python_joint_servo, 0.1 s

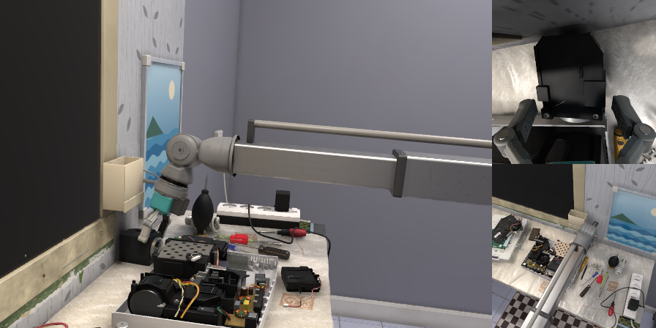R joints -43 221 285 11 -74 4, 776 737 766, 9 33 -94, 62 -76 -21, 70. Torso joints 439. Camera -37 1121 1092, 79 -59 -17, -59 -80 6
arm.servo_j([-0.751, 0.221, 0.285, 0.200, -1.287, 0.074])
arm.gripper.move(0.070)
torso.move(0.439)

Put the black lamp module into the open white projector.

arm.gripper.move(0.042)
